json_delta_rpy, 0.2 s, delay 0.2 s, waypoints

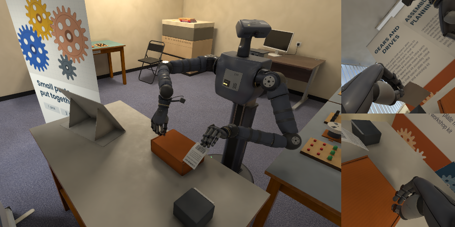R 625 -32 936, -16 2 -99, 91 38 -14, 5, tips 15 37 125, 21 57 125, 4 57 125, -13 58 122, -28 60 109. L 570 202 976, 91 14 -40, -41 11 -90, 0, tips 16 -40 124, 21 -52 125, 5 -49 125, -12 -46 121, -27 -49 109. Base. Camera 1182 673 1559, -57 -66 -49, -77 63 3

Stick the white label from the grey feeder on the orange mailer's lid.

{"right": {"position": {"x": 0.0, "y": 0.2, "z": -0.3}, "rotation": {"roll": -0.1, "pitch": 0.1, "yaw": 0.1}, "thumb": {"thumb_x": -0.2, "thumb_y": -0.1, "thumb_z": -0.1}, "index": {"index_x": 0.2, "index_y": 0.3, "index_z": -0.3}, "middle": {"middle_x": 0.0, "middle_y": -0.2, "middle_z": 0.5}, "ring": {"ring_x": 0.0, "ring_y": -0.1, "ring_z": 0.0}, "little": {"little_x": -0.1, "little_y": -0.1, "little_z": 0.0}}, "left": {"position": {"x": -2.9, "y": -55.8, "z": 4.2}, "rotation": {"roll": -0.3, "pitch": 0.4, "yaw": -0.6}, "thumb": {"thumb_x": 0.0, "thumb_y": -9.4, "thumb_z": -3.1}, "index": {"index_x": -0.1, "index_y": 6.2, "index_z": -2.0}, "middle": {"middle_x": 0.2, "middle_y": 3.1, "middle_z": -1.8}, "ring": {"ring_x": 0.2, "ring_y": -0.4, "ring_z": 0.5}, "little": {"little_x": -0.1, "little_y": -0.7, "little_z": 0.0}}, "base": {"forward": -0.3, "left": 0.0, "turn_left": 0.0}}
